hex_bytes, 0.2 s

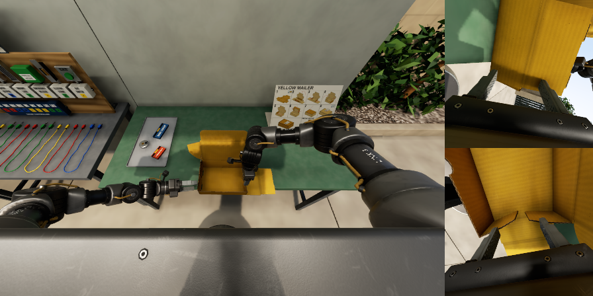R 118 721 312, 0 100 0, -4 0 100, 76. L -148 733 262, 93 32 19, 33 -94 -1, 80. Base. Head 0 56. Camera 811, 0 83 56, 100 0 0

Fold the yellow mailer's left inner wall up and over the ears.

8008008008008008004F67E57FF8C7ABE73586B5B7800800800800800
